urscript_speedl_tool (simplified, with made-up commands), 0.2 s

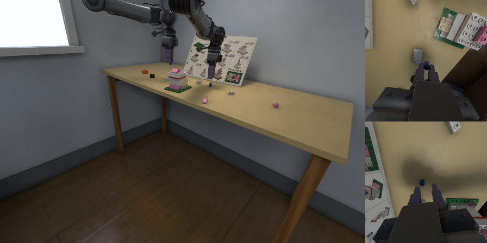R 168 222 995, -1 100 0, -34 -1 -94, 30. L -67 160 1055, 0 100 0, -42 0 -91, 14. Base. Camera 1026, 2 46 89, 100 -5 0

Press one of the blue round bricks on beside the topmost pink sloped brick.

right: speedl(in_tool([0.042, -0.044, 0.062, 0.00, 0.00, 0.83]), a=5)
right: rq_move(172)
left: speedl(in_tool([0.155, 0.237, -0.071, 0.00, -0.02, 0.29]), a=5)
left: rq_move(255)
set_base([0.000, 0.000, 0.00])
